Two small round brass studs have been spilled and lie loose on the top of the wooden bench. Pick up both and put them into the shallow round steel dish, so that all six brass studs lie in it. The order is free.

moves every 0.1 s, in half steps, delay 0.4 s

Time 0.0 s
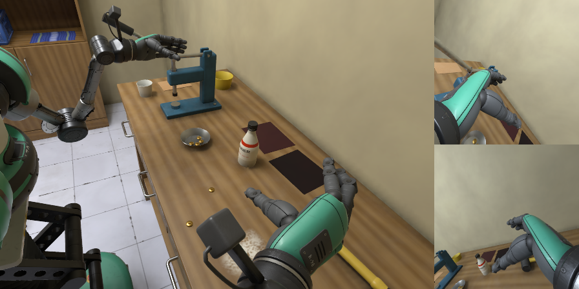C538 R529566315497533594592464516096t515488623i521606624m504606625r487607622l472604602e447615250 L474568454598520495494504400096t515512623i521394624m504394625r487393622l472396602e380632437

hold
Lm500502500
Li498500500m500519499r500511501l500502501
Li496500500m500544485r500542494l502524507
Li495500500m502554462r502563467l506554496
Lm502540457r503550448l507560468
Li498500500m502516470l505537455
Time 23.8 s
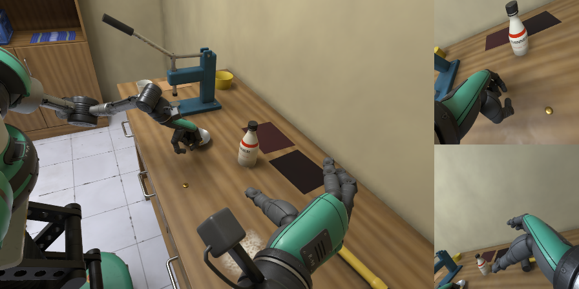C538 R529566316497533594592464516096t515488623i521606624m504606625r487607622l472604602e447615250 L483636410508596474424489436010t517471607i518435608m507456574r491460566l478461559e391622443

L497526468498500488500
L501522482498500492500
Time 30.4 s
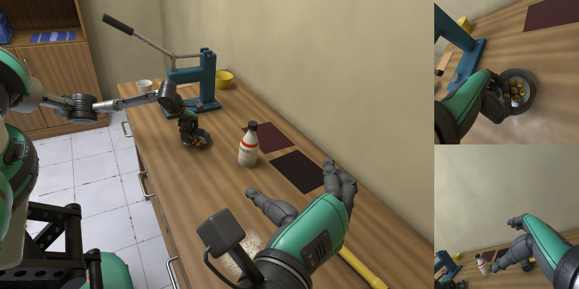C538 R529566315497533594592464516096t515488623i521606624m504606625r487607622l472604602e447615250 L482646443502598480457483411006t518469606i518440608m507456567r490459560l478459554e390621445

Li499500500m499500504r500501503l501501503
Lr500500502
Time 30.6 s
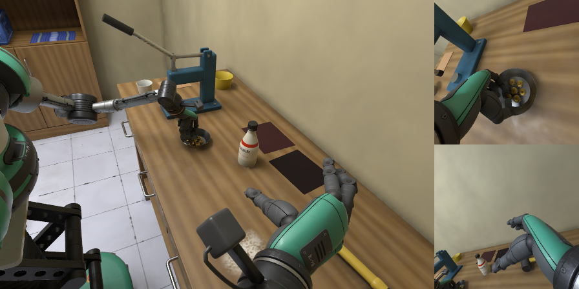C538 R529566315497533594592464516096t515488623i521606624m504606625r487607622l472604602e447615250 L482646443502598480457483411008t518471606i518438608m507456567r490459560l478459554e390621445

hold
Lm500500501r500500501l500500501
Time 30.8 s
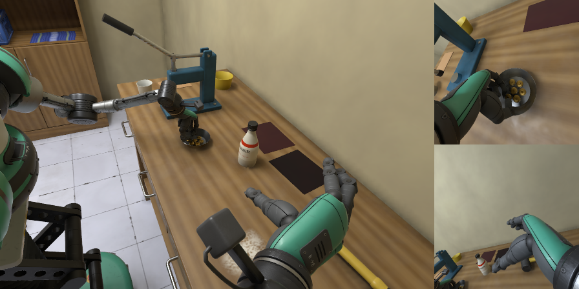C538 R529566315497533594592464516096t515488623i521606624m504606625r487607622l472604602e447615250 L482646443502598480457483411009t518470607i518436608m507456571r490460563l479461557e390621445

hold
L500498500
L500488500
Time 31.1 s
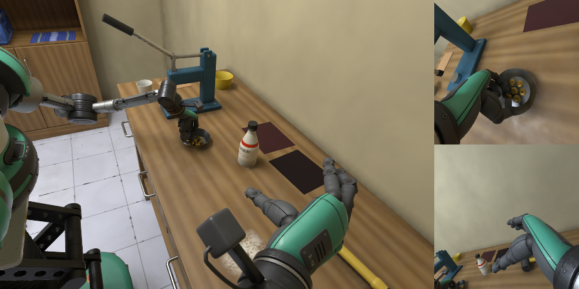C538 R529566315497533594592464516096t515488623i521606624m504606625r487607622l472604602e447615250 L482645443502598480457483411009t518470607i517436608m506456573r490460565l479461559e390621445

L500476500
L500460500
L498448500t499503500i500498500
L492440502500500494500t499508500i499492499
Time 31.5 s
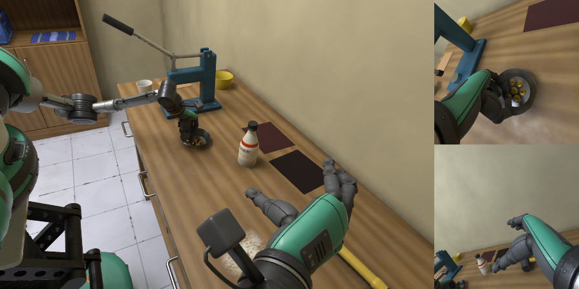C538 R529566315497533594592464516096t515488623i521606624m504606625r487607622l472604602e447615250 L482645443502598480457483411009t518470607i517436608m506456574r490460566l479461559e390621445

L484436507500498486500t498511501i499487499
L461436515499498478500t497513506i498484507
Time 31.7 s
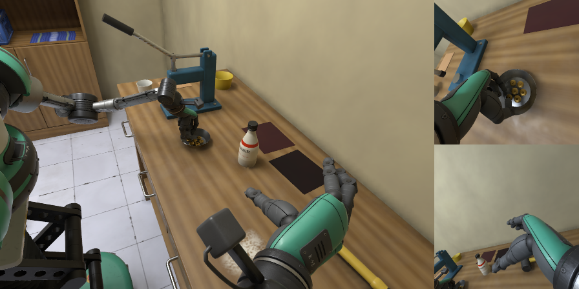C538 R529566316497533594592464516096t515488623i521606624m504606625r487607622l472604602e447615250 L482643443502598480457483411009t518470607i517436608m506456574r490460566l479461559e391620446

L439436526499498472500t497515513i498483516e425502535
L427440533499498470500t499517515i499486515e405502535
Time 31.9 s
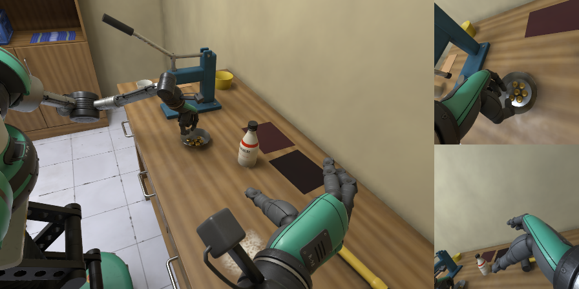C538 R529566315497533594592464516096t515488623i521606624m504606625r487607622l472604602e447615250 L482638443502598480457483411010t518471607i517435608m506456574r490460566l479461559e392619446

L423446533499498470500t501514510i500493508
L431454528499498472500t502507505i500496503
